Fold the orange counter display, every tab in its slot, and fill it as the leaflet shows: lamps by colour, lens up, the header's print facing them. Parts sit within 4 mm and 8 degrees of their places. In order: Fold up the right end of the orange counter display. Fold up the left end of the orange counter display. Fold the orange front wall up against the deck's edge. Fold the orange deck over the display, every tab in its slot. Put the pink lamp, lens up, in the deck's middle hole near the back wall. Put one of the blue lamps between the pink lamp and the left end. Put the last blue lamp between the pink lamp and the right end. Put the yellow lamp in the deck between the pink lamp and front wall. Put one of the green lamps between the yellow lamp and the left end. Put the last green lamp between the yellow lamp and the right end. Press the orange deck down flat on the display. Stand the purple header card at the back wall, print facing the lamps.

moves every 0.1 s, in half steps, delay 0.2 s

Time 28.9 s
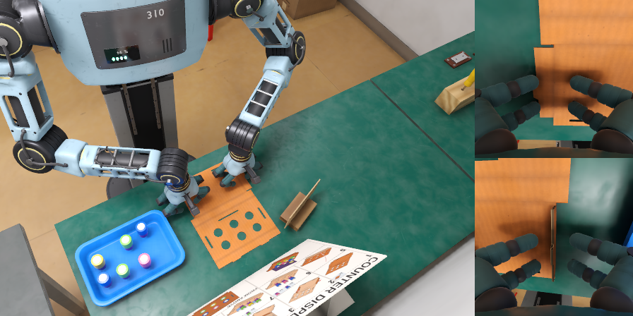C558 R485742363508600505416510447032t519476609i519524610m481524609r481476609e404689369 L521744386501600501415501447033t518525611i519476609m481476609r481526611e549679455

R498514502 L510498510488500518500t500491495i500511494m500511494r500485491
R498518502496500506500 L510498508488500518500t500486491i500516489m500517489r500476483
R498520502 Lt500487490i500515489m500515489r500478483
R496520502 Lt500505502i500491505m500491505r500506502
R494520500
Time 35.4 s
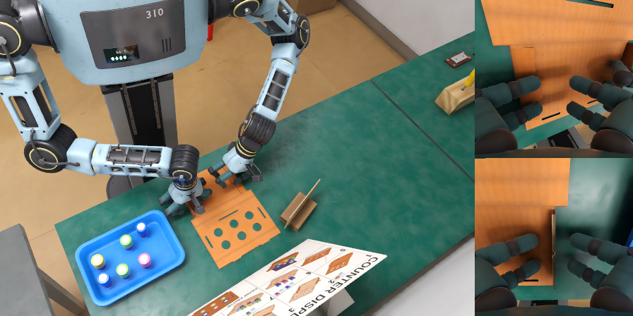C558 R485744363499600499416499446032t518476609i519524610m481524609r481475609e410689370 L512742381466591477424459451029t519524609i519478608m481479608r481524609e552673464

Li500497503m500491504
Li500497503
Rt500493505 Li500496503m500491504
Lm500490504
L500506500m500490505
L504502502i500496504
Rr500493505 L508498504i500496504m500490505
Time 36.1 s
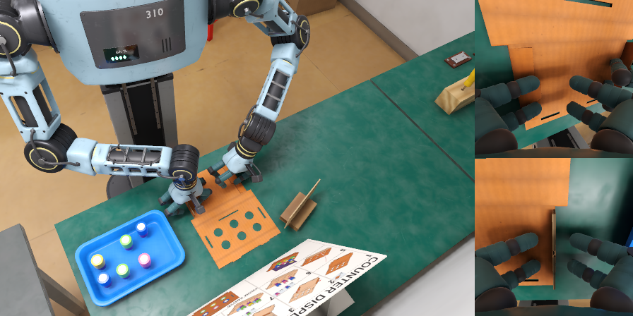C558 R485744363499600499416499446032t520476609i519524610m481524609r481476610e410689370 L511742380465591477423458451031t519524609i519477608m481477608r481524609e552673463

Rt499493504 L512496508502500498500i500496503e502494508
L516496510504500494500i500496502m500491504
L520496510506500490500m500493503
Rr500493505 L524496512508500488500i500501499m500494502
L530496516508500488500i500502498m500496501
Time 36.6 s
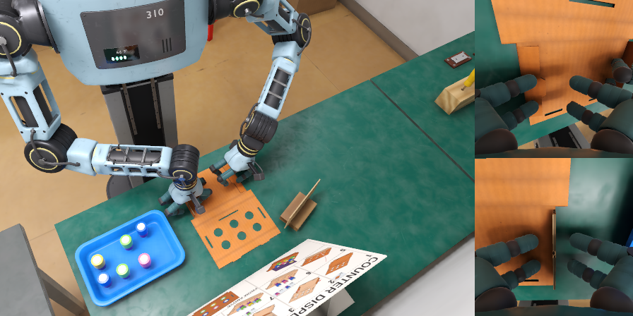C558 R485744363499600499416499446032t518476609i519524610m481524609r481476609e410689370 L513740382467592479423461450034t519524609i519474611m481473611r481524609e553672464

L532494520506500488500i500503498m500501498
L524494516504500492500m500504497
L514498508m500504497
L506500502m500503498
hold
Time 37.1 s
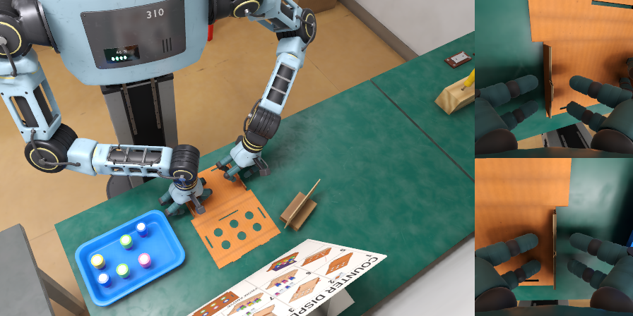C558 R485744363499600499416499446032t519476609i519524610m481524609r481476609e410689370 L519739385474595483420469449032t519524609i519476609m481474611r481524609e555669465

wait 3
Rt500493504
L500502498
L500502496
hold
hold
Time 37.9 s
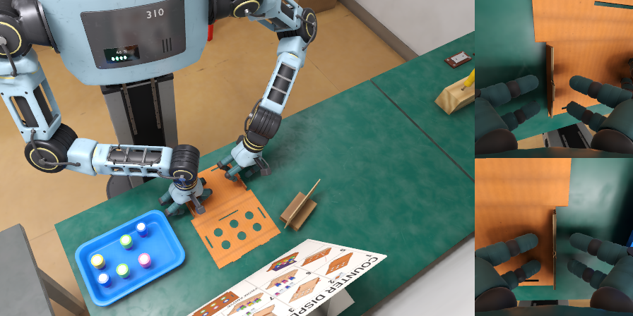C558 R485744363499600499416499446032t519476609i519524610m481524609r481476609e410689370 L519739386474595483420469449032t519524609i519476609m481476609r481524609e556668465

hold
R496502500502498498500t500502502i500496499m500495500r500502503 L502492502506500492500
R494482500506498490500t500504501r500504501e478500492 L504482500512500482500
R494462500510498484500t500504500i500495500m500495500r500504500 L508476488514504476500
R496448502512498480500t500507498i500495500m500495500r500507498 L508474472514512476500
R498452508506490476500t500506499i500495500m500495500r500506499 L511480444510524482500
